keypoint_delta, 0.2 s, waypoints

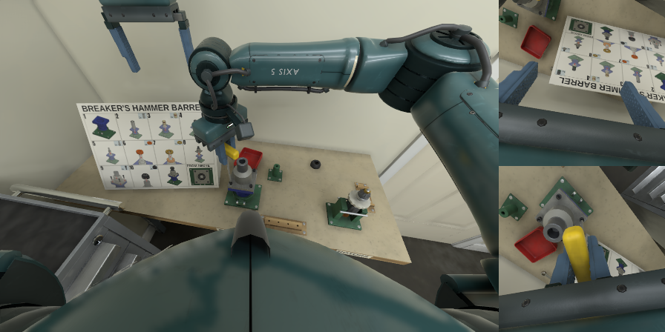R -56 310 291, 0 100 0, -66 0 -75, 17. L -182 137 393, 0 100 0, -100 0 0, 110. Base. Head 0 50. Camera 544, 0 77 64, 100 0 0

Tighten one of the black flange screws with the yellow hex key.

R500500499489500489511500514 L500500500 E500499
